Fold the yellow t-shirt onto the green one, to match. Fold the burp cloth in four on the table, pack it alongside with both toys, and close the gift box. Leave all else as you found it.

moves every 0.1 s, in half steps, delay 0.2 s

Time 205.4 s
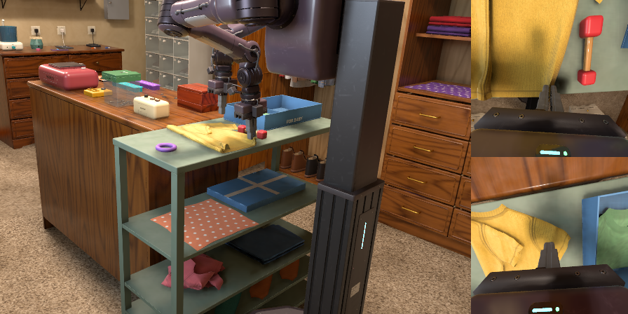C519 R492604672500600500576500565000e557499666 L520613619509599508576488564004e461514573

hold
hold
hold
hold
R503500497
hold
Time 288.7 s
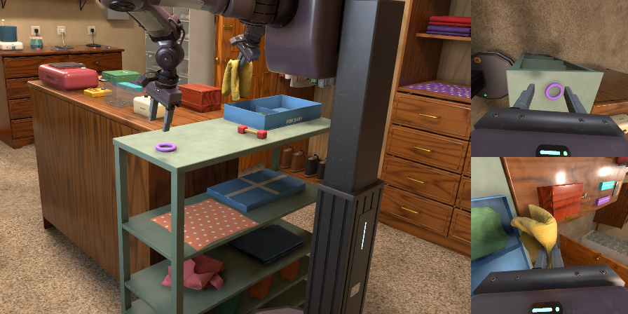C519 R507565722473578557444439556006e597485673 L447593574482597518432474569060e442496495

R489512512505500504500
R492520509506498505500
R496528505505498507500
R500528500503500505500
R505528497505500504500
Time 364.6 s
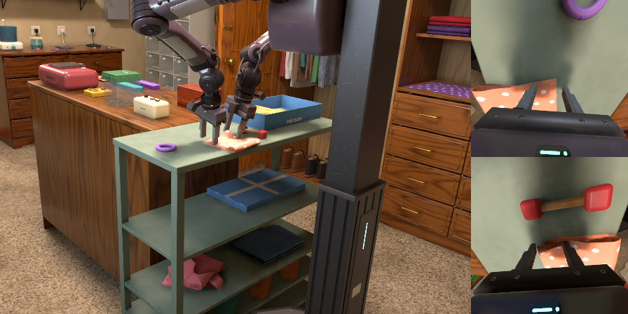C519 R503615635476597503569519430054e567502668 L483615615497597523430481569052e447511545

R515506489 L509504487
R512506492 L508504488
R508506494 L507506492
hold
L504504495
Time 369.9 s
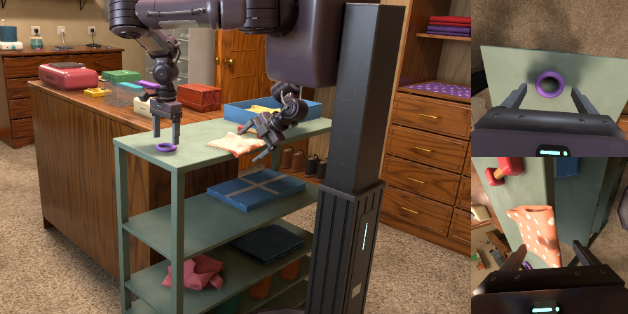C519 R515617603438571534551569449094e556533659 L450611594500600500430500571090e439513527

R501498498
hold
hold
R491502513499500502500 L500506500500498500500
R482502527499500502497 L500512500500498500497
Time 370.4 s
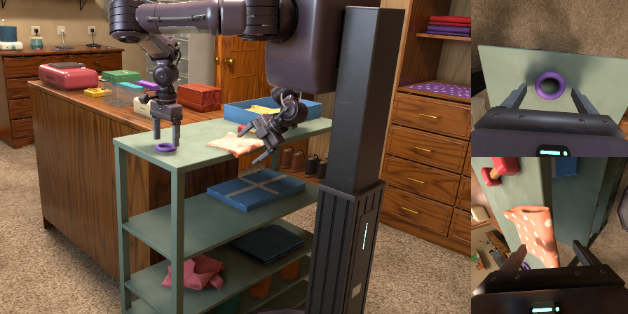C519 R515618603438571534551569449094e558536660 L450612594500600500430500571090e439515526

R479500530 L501516498
R483498525 L501516498
R490492515 L503512500
R499486504 L503510500
R504484498502500501483 L504506498500500503497
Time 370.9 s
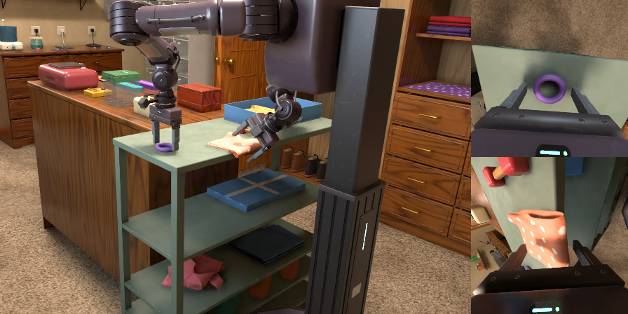C519 R511618609437570533551569449094e554529661 L449616594500600500429500571090e439517527

R507486495502500501469 L504504498500500503493
R507486495 L503502500500500500500
R503484497500502503481 L500502500500500500495
R505492494
R503492497503500503482 L500500500500500500495
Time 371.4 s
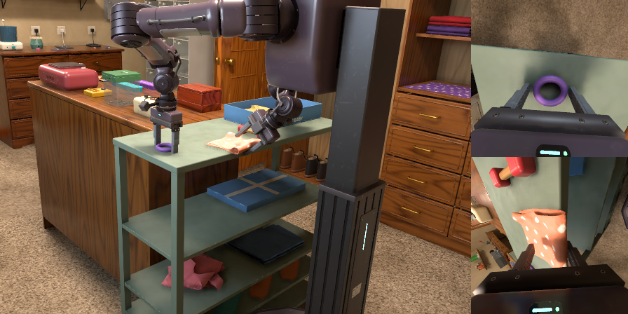C519 R512615608437570533551569449061e559530663 L450618593499600500429500571080e439518527

R505498494
R503500497503500503484 L503498500500498500496
R507508492
R509510492502500501492 L503498500500500500495
R511512491500500500492 L501498498
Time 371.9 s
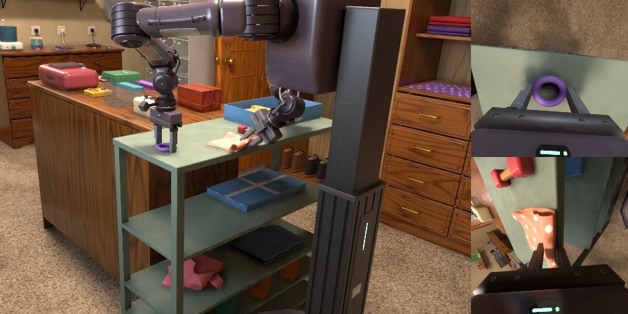C519 R513615606437570533551569449016e560533662 L449618594500600500429500570067e439518527

R509510492500500500494
R509510492498500499495
L503498500500500500504
hold
hold
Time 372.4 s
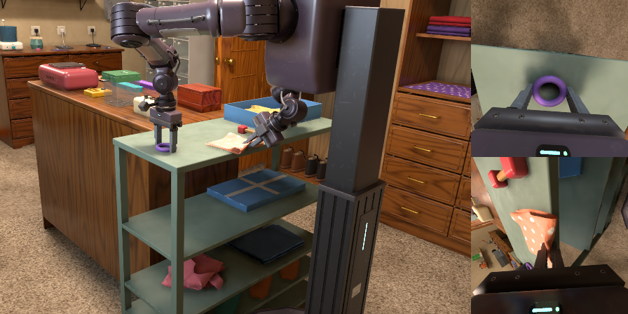C519 R514616605436569535550571450007e558534661 L449618594500600500429500570066e439518527

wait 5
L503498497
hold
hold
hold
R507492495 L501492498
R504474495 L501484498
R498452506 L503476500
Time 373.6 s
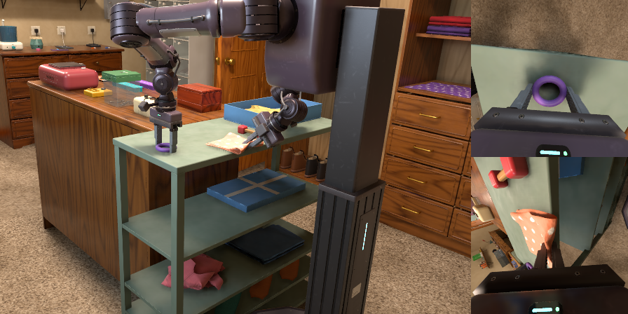C519 R514616605436569535549571450008e558534661 L449618593500600500429500570066e439518527

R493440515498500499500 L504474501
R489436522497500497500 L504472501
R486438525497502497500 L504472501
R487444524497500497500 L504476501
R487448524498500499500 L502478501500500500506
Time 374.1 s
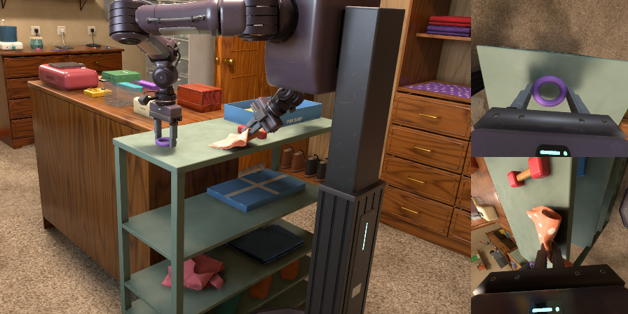C519 R513604608439572533552568448009e579539667 L449612593500600500429500570067e439516526

R485452524497500500500e598556455 L502478501500500500504
R486458525498500499500e588558441 L503480503e499484510
R486458528498500499500e573562428 L503482505e499480513
R487462534498502499500e558568410 L505482507e499482513
R487466539497502497500e536572391 L505482507e501484511
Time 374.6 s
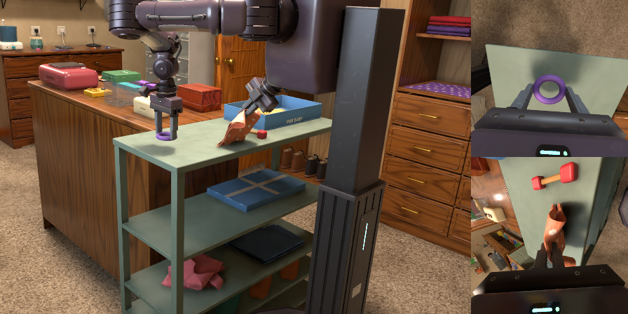C519 R509591615441575531554564446009e610556655 L450606594500600500429500570066e438512526

R486468546498502496500e513574373 L503482508e501484514
R488470553498502496500e485574359 L504480511e502482515
R488470559497504495500e452562366 L505478512e503480518
R487470560495504493500e426546390 L508478515e504480520
R486470559495502493500 L507480517e504478520
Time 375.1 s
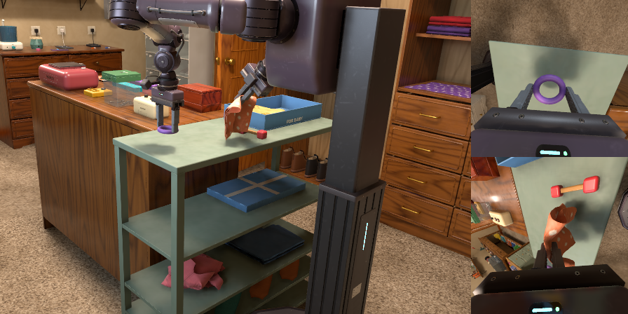C519 R506582627445578529557561444009e618577622 L450601597500600500429500570066e439507529

R486470559495502493500 L507480517e504480517
R487468558495502493500 L507478517e504482517
R487466555495502493500 L508478515e506482521
R488468556497502495500 L510480516e507478522
R488468559497502495500 L508480515e507480519
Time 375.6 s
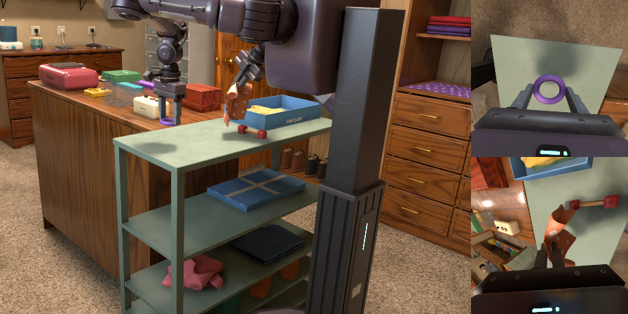C519 R503575644451583526560553440009e595585602 L452596601500600500429500570066e440502533

R489470552497500495500 L507480514e507482517
R491478537498500496500 L505484510e507480514
R497488521498502499500 L505490507e505486512
R501492508
R503496500500500500500 L504498498
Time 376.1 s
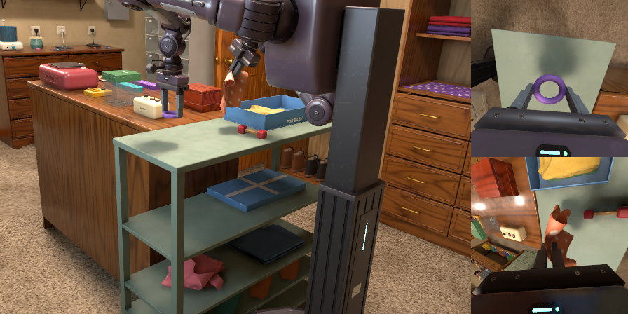C519 R499567659457587523562548438009e576582607 L453591605500600500429500570066e442496537

hold
hold
hold
hold
hold
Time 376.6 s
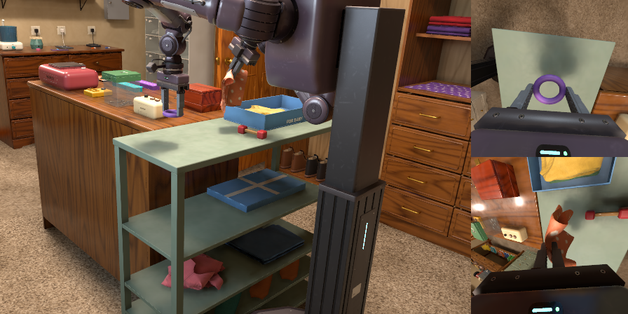C519 R499566660457587523562547437009e574582608 L453591606500600500429500570066e442495538

hold
hold
hold
hold
hold
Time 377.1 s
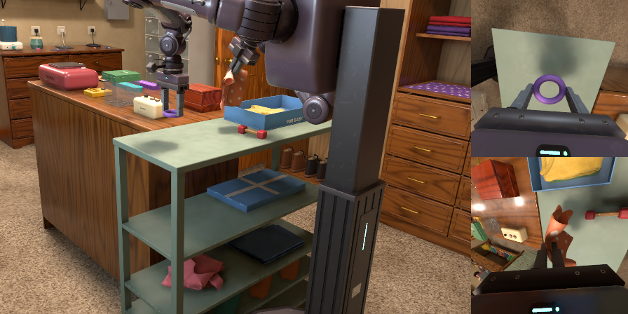C519 R499566660457587523562547437009e574582608 L453591606500600500429500570066e442495538

hold
hold
hold
hold
hold
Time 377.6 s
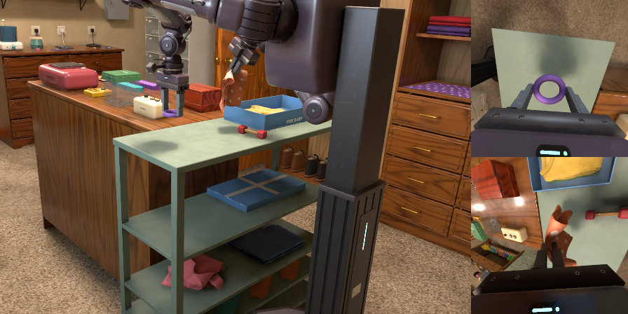C519 R499566660457587523562547437009e574582608 L453591606500600500429500570066e442495538

hold
hold
hold
hold
hold
